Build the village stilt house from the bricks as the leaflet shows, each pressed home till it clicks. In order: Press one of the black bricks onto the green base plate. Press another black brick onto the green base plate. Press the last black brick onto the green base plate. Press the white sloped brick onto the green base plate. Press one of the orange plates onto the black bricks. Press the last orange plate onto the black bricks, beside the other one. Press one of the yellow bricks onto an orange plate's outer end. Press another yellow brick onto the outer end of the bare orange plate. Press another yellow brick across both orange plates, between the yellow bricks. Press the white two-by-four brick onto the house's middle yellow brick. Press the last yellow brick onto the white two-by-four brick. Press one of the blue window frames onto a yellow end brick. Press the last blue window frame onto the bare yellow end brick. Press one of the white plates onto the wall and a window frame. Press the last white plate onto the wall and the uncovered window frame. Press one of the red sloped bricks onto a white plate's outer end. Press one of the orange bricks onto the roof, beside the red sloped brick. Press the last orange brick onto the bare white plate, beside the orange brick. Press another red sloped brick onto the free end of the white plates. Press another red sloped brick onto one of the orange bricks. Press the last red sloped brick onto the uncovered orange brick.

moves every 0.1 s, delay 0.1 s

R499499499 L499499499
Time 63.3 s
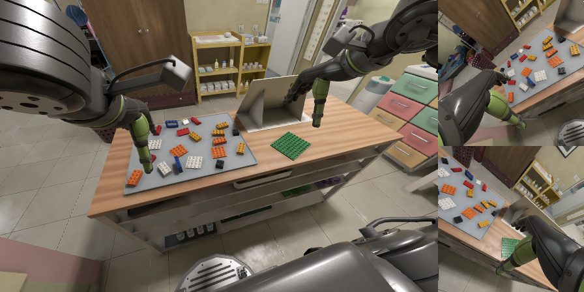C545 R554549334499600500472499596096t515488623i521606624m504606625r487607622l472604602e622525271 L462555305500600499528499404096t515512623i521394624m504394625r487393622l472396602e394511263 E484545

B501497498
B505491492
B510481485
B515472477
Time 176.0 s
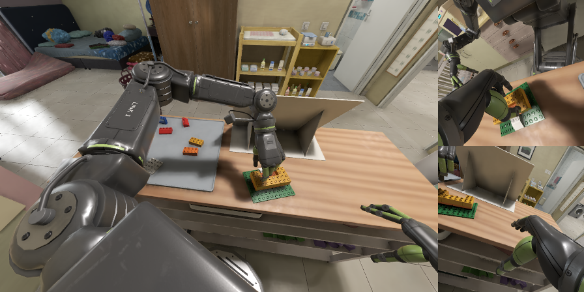C547 R602607274476591535524471593096t515488623i521606624m504606625r487607622l472604602e602593162 L527601318501600500474500597027t515482624i515425626m506457573r490459563l478460558e451539341 E533547

L436494510500489500500m500500501r500500502l500500501e428500486
L435496511500488501500t500499500r500500502e427505479
L435497511500486501500l501500501e430511472
L435498511500485501500r500501501e431514464
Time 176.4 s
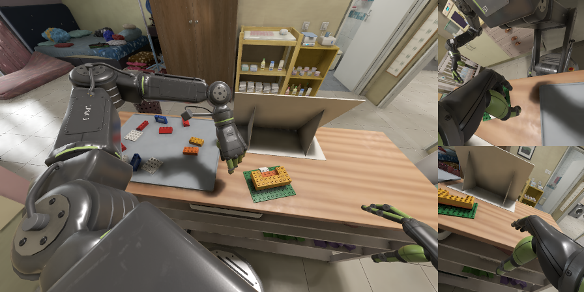C547 R602606274476591535524471593096t515488623i521606624m504606625r487607622l472604602e603593163 L499599323501600500457500590026t515482625i515425626m506457574r490459565l478460559e419541332 E533547

L435499511500483501500
L435499511499481501500
L436499511499480500500
L436500511500478501500
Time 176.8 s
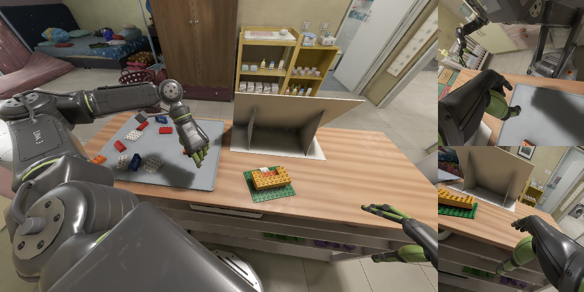C547 R602606274476591535524471593096t515488623i521606624m504606625r487607622l472604602e603593163 L471599327502600500434501575026t515482625i515425626m506457574r490460566l479461559e394551311 E533547

L436502512500476501500
L435502512500475501500e474526442
L435503512500473501500e482523446
L435504512500471501500e489520452
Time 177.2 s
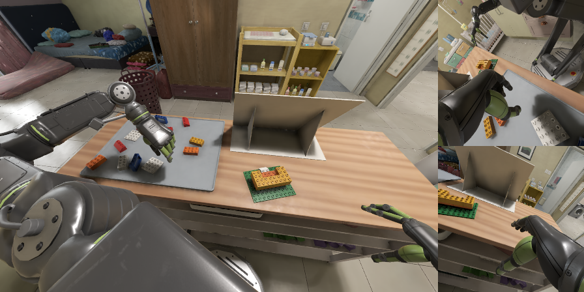C547 R602606274476591535524471593096t515488623i521606624m504606625r487607622l472604602e603593163 L444600332502600501411501545026t515482625i515425626m506457574r490460566l479461559e382562286 E533547

L435505512499470502500e493515458
L436505513499469501500e496511463
L439507512500468501500e498508468
L444509511500470501500e499505474
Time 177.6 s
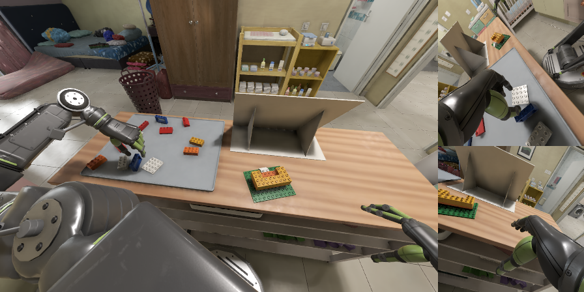C547 R602606274476591535524471593096t515488623i521606624m504606625r487607622l472604602e603593163 L416603336501600500400501500026t515482625i515425626m506457574r490460566l479461559e380568269 E533547

L454510510500474501500e500504482
L465511508500479501500e501505487
L479513505500487501500
L490514503500494501500
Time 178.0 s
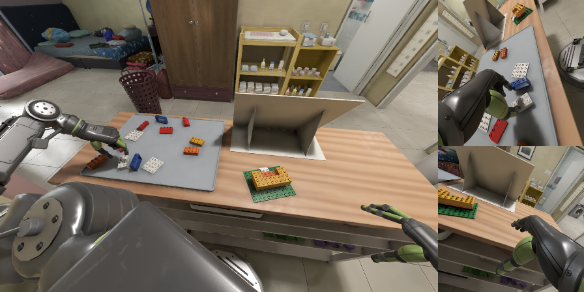C547 R602606274476591535524471593096t515488623i521606624m504606625r487607622l472604602e603593163 L400608339501600500405501469026t515482625i515425626m506457574r490460566l479461559e381570263 E533547

L498508502500498501500
hold
hold
hold
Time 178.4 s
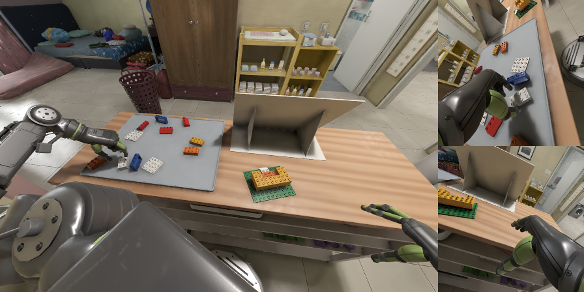C547 R602606274476591535524471593096t515488623i521606624m504606625r487607622l472604602e603593163 L400611340500600500405500468026t515482625i515425626m506457574r490460566l479461559e381570262 E533547

hold
hold
L502499501
L503499501
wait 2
L502504500
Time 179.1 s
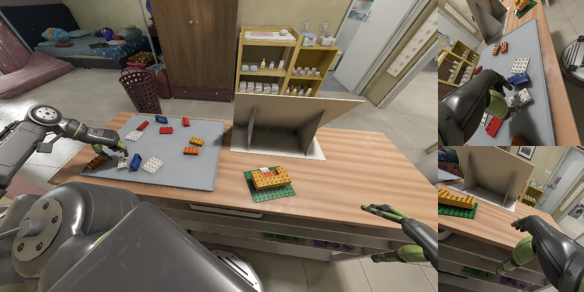C547 R602606274476591535524471593096t515488623i521606624m504606625r487607622l472604602e603593163 L400611340500600500405500468026t515482625i515425626m506457574r490460566l479461559e380570262 E533547

L502508500
L502512500
L501515500
L501512500
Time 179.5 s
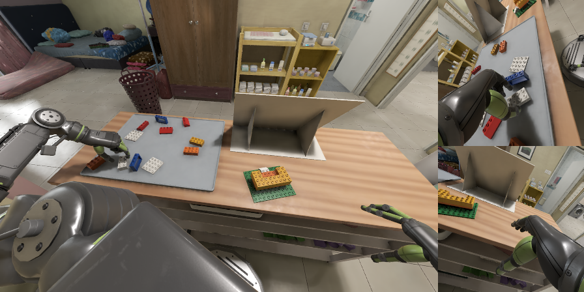C547 R602606274476591535524471593096t515488623i521606624m504606625r487607622l472604602e603593163 L400615340500600500405500468026t515482625i515425626m506457574r490460566l479461559e381571262 E533547

L501506500
L501502500
hold
hold
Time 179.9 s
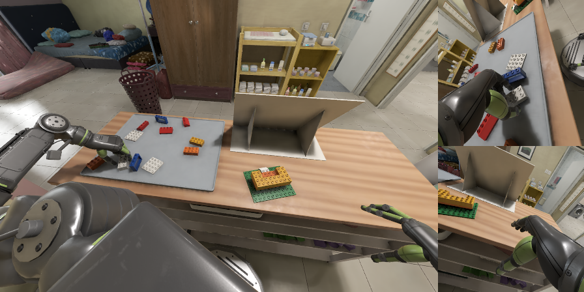C547 R602606274476591535524471593096t515488623i521606624m504606625r487607622l472604602e603593163 L400618339500600500405500468026t515482625i515425626m506457574r490460566l479461559e381572262 E533547

hold
L501500500t499488500i500513500
hold
L501500500t500497499i500505499
L501500501t501490497i501510497m500500499r500500499l500500499
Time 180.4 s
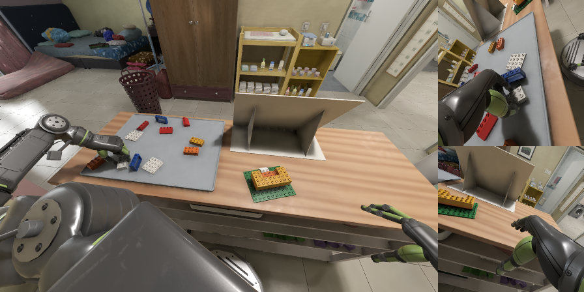C547 R602606274476591535524471593096t515488623i521606624m504606625r487607622l472604602e603593163 L400618339500600500405500468015t515475625i515432626m506457574r490460566l479461559e381572262 E533547

L501500501t502479493i503520493m500500497r500500497l500500497
L501498501t503468489i505529489
L501494500t503470489i505529488m500500497r500500497l501500497
L501490500t503470489i504530488m500500497r500500497l501499498
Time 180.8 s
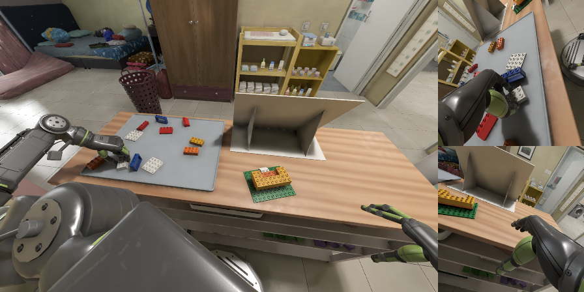C547 R602606274476591535524471593096t515488623i521606624m504606625r487607622l472604602e603593163 L400618340500600500405500468013t514473624i518433626m506457571r490460563l479460557e381572262 E533547

L502481500t505471489i500530487m500500497l501499498
L504473502500498500500t508471489m500500497r500500497l500500498
L515470508500493500500e499496504
L530471516500487500500m500500497r500499497l500500498
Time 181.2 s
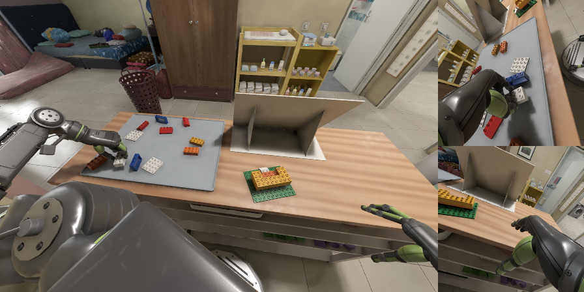C547 R602606274476591535524471593096t515488623i521606624m504606625r487607622l472604602e603593163 L401611340500600500406500467013t514473624i516433625m506457568r490460560l479460554e380570262 E533547

L544476522500481500500
L553482524499477500500m500500497r500499498l500499498
L558487524500476500500e499490520
L560490521501476500500e500489525
